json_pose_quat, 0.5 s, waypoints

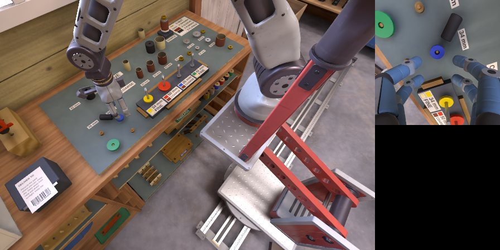R 668 343 898, 0 0 -100, 93 -36 0, 49, tips 18 -33 146, 18 33 146, -18 33 146, -18 -33 146. Base. Camera 228 465 1444, 32 -38 -87, -75 -66 1
{"arm": {"position": [0.668, 0.343, 0.898], "rotation": [0.000, 0.824, 0.567, 0.002], "gripper": 0.049, "thumb": [0.018, -0.033, 0.146], "index": [0.018, 0.033, 0.146], "middle": [-0.018, 0.033, 0.146], "ring": [-0.018, -0.033, 0.146]}, "base": [0.000, 0.000, 0.000]}

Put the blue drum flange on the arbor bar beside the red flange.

{"arm": {"position": [0.669, 0.343, 0.868], "rotation": [0.000, 0.823, 0.567, 0.002], "gripper": 0.040, "thumb": [0.018, -0.028, 0.146], "index": [0.018, 0.029, 0.146], "middle": [-0.018, 0.029, 0.146], "ring": [-0.018, -0.029, 0.146]}}
